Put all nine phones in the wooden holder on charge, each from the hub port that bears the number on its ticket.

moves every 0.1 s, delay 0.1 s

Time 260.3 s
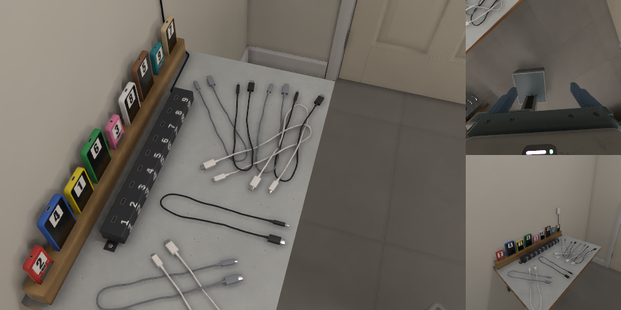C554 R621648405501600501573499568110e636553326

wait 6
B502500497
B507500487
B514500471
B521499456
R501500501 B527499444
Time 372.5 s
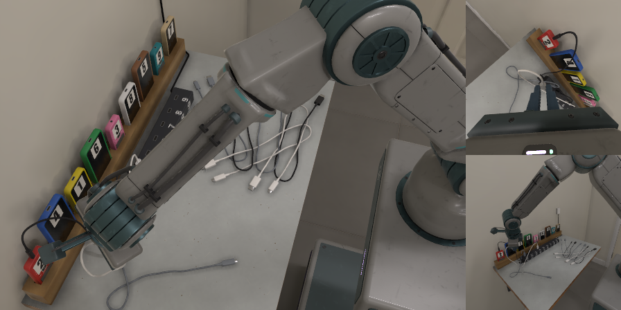C554 R444679340463588531450454573011e532574346

R496491504491511509500
R497491504491511509500
R497491504491511510500
R496491504492511510500
R496492505492511509500
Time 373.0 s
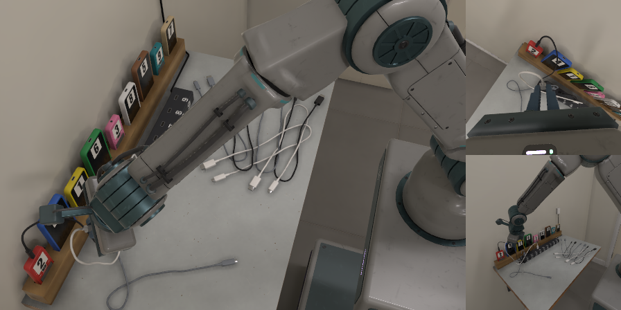C554 R442674342454585525475461589011e537570346

R494493505491511509500
R492494507491511509500
R487494508491511509500
R482495510491511509500
R480497511491511509500
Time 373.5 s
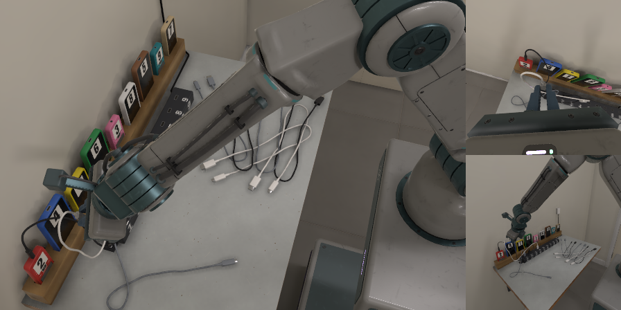C554 R438670346444580522501474597011e539569343

R480497512492511510500
R480496511492511510500
R480497510492510509500
R481500510493508507500
R482503509495506505500
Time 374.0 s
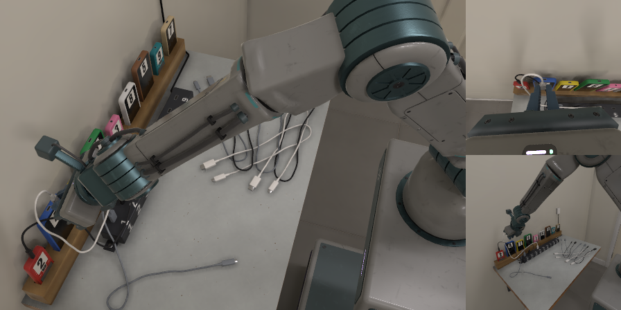C554 R427669352436573522524492597011e535573338

R486504507497504503500
R490504504499502502500
R495502502
R498500500
hold
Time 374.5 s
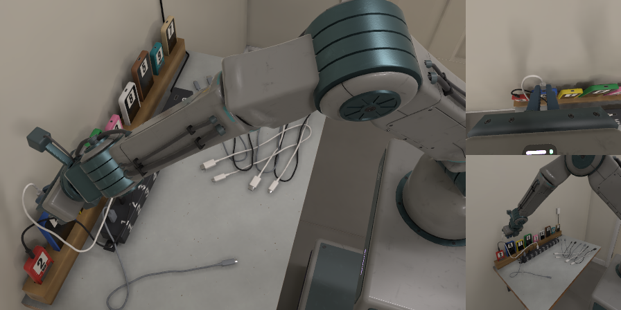C554 R421671355433571522530499595011e531578336

hold
R500505501499500499500
R500510501
R500512502499501499500
R500511500499501498500
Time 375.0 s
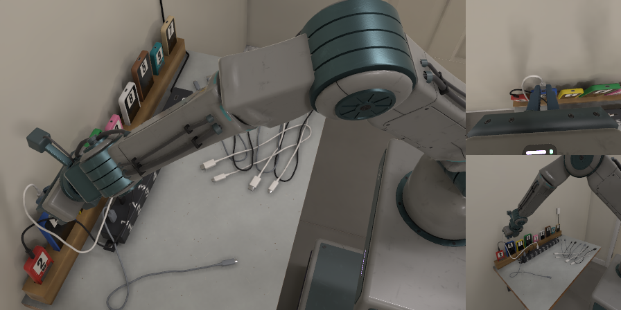C554 R420673355434572522530499595011e530578337

R500507500
hold
hold
hold
R499501500
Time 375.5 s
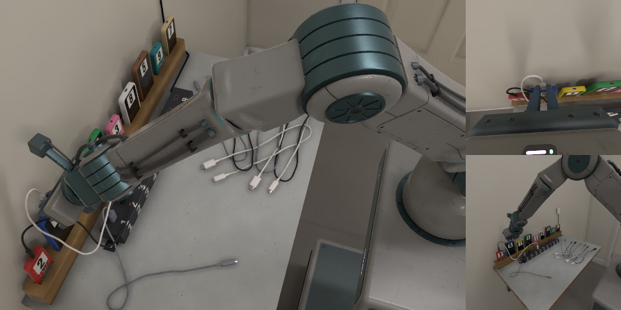C554 R420676355435573522531499595011e528580337

R498502500
R499502500
R500502500
R501502499
R500503500
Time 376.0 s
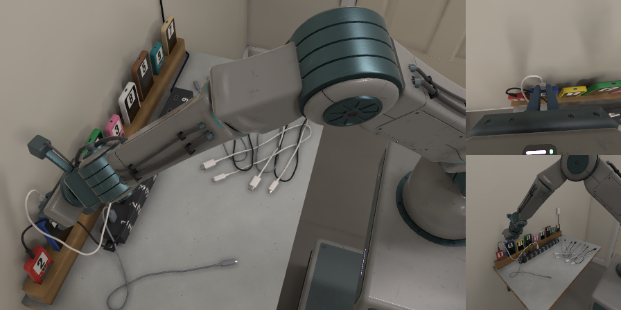C554 R420677355435573522531499595011e528581337

R500503500
R501503500
R501503500
hold
hold
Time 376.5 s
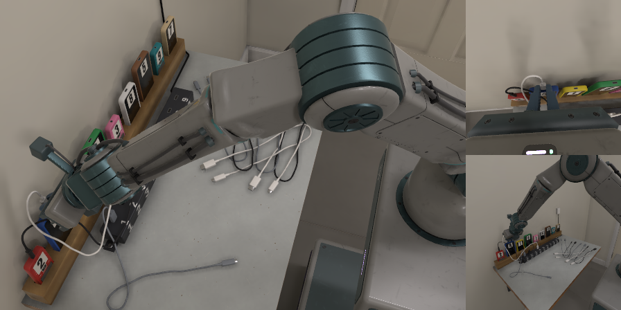C554 R420677355435573522531500595011e527581336

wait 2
R500503500
R500504501
R500505500
R500506500
R500507501
R500507501
R501508501
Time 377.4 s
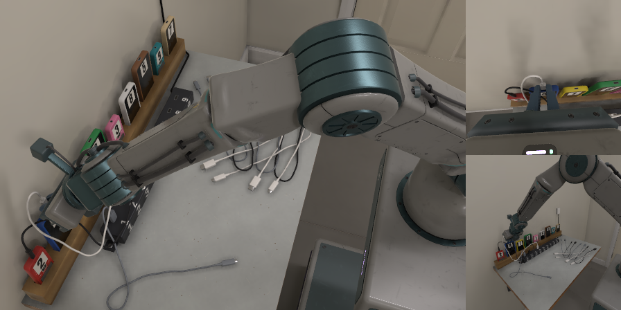C554 R420678355434572522531500595011e527582335

R500507500
R501506500
hold
hold
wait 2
R500504501
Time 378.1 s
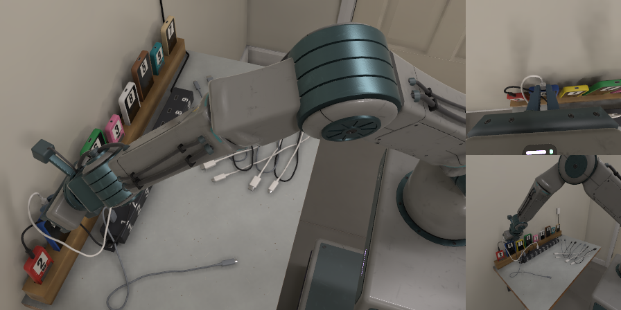C554 R420679355434572522531500595011e527582334

R500502501
R500500501
R500499500
hold
hold
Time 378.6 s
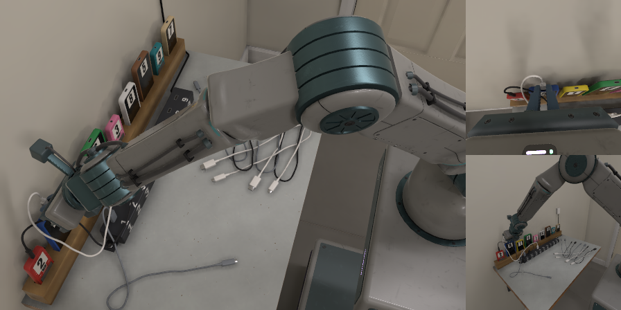C554 R420679355435573522531499595011e527582336

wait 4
R501499500500500500514
R501499500500500500511
hold
hold
R500501500
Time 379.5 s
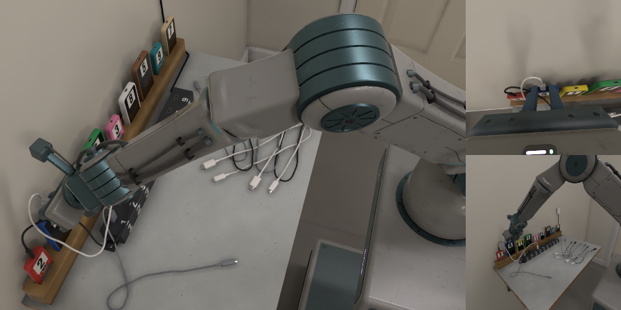C554 R420678355435573522531499595022e527582336

hold
hold
hold
R509496497500500500505
R520491494500500500504
R532485492
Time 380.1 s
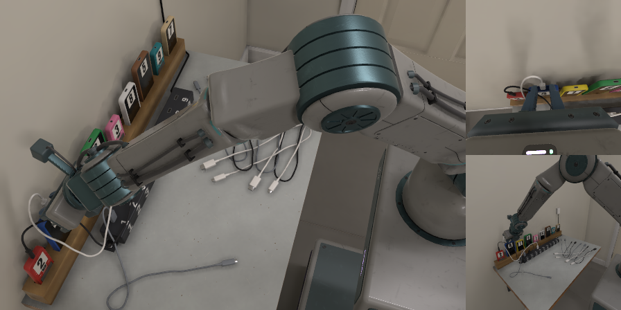C554 R421678355435573522531499595027e528581335

R539482492
R541481492500500499500
R539483493500499498500
R534492496500499493500
R528502498500498489500e509481543
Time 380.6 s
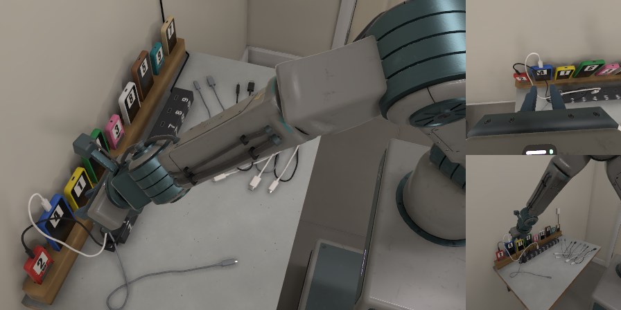C554 R441669350436574521530499595026e545569329

R522509500499497486500
R521512499499496484500
R521514497499495483500
R520515497499495483500
R520515498499496482500
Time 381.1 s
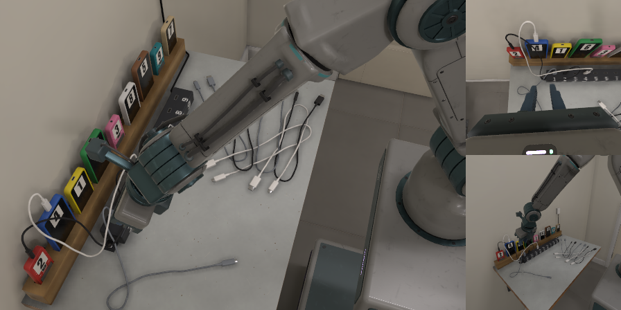C554 R454673349455588517523493597026e546564349

R520515498499496482500
R520514498499496483500
R521513499499496483500
R520513499498496483500
R519512499498496483500
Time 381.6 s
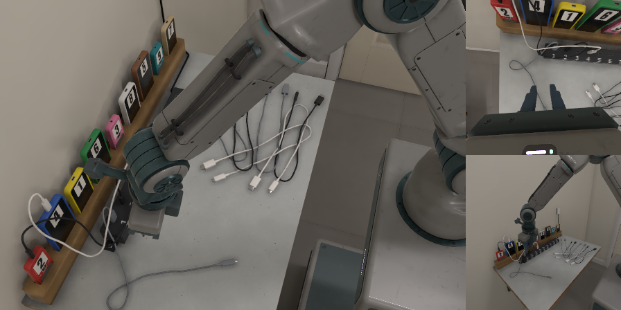C554 R465681348484598513513489599026e540567358

R520512499499495483500
R521513499499495483500
R521513499499496483500
R521513499499496483503
R521512498499496483500
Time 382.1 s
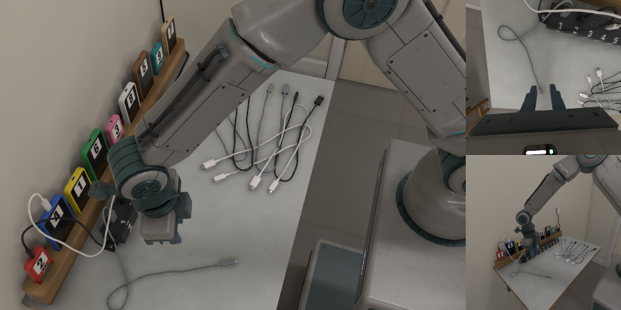C554 R476688347515598511501489599026e531574362

R521511498500496484500
R521511499500496484496
R520511499499496483500
R520512500499496483500
R520512500499496483500
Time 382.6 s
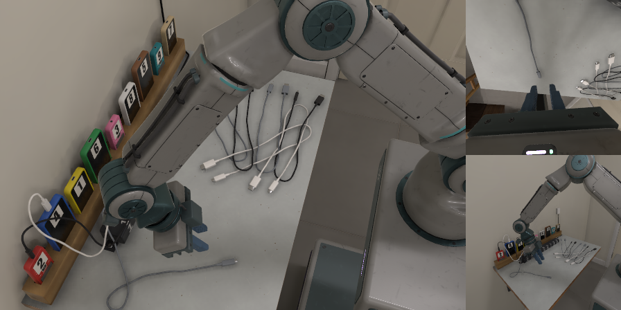C554 R487694346544589512490492599025e523583363

R520512499499496483500
R519513499499496485500
R514515500500497488500
R509517500500498492500
R505516500500499495500
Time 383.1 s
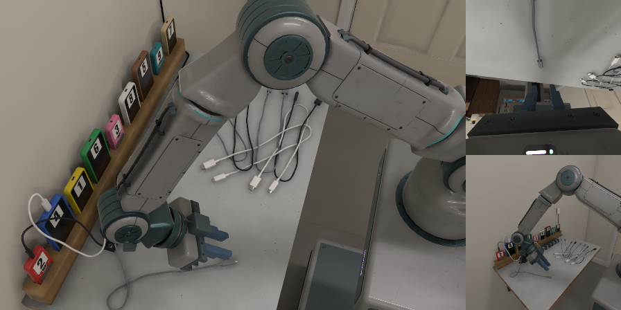C554 R497701346566574514481498598025e514594363

R503513500
R501507500
hold
R500500500
hold
R500501500500499500497
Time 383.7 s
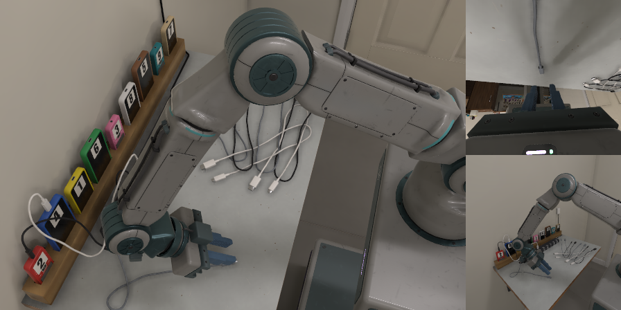C554 R498707346569571515480499598025e511599362

R499508499
R498515499499499499500
R497518499499498499500
R498517500
R500511500
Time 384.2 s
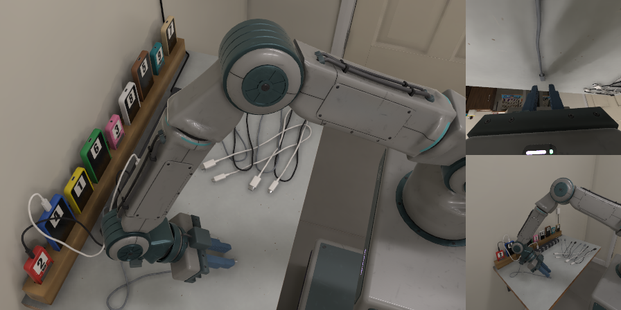C554 R497712345570570516478500598022e508604361

R500504500500500500503
hold
hold
R500500500500500501496
hold
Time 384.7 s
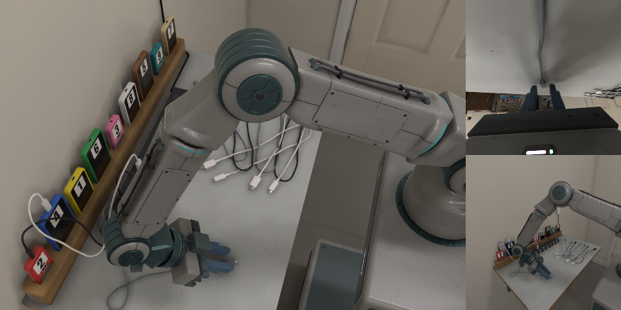C554 R497715345570570516478500597025e507606361

R500499500500500500500
hold
R500500500
R501501500500500500495
R501502500
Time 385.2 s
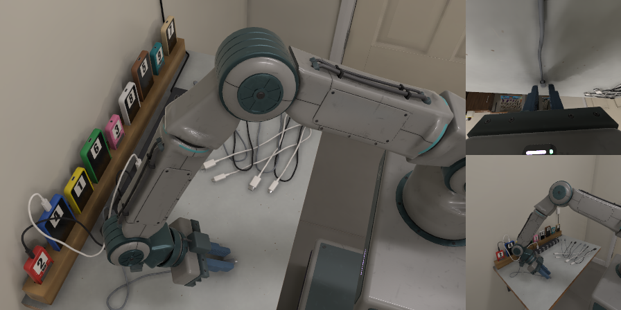C554 R497715345569570516478500597021e507606361

R501504500
R501504500
hold
R500501500
hold
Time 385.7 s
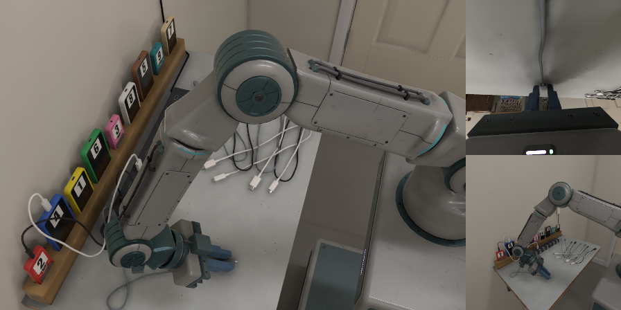C554 R498717345569570516478499597016e507607361

hold
R500500500
R500499500500500500484
hold
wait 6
R498491500500500501500
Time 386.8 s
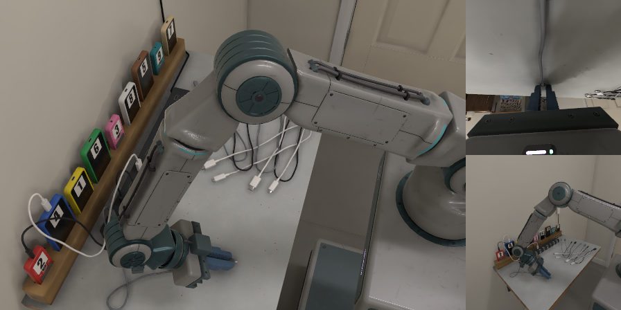C554 R498717345569570516478499597010e507607361

R496481501500501502500
R492472501500501504500
R489467502500502507500e515473507
R486470504501503510500
R484477507501503513500
